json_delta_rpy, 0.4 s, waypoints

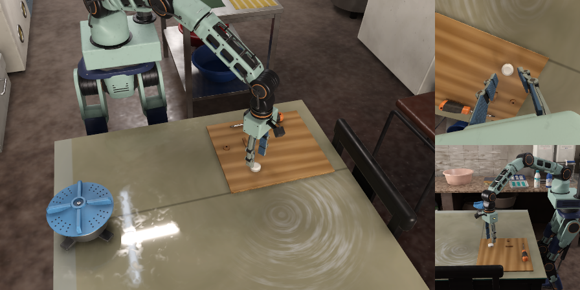R 550 384 72, -1 1 -100, 59 -81 -1, 55. Base. Camera 1370 12 1009, -68 20 -71, 26 96 2

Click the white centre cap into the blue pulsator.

{"arm": {"position": {"x": 1.7, "y": 0.9, "z": -34.9}}, "base": {"forward": -0.1, "left": -0.1, "turn_left": 0.0}}
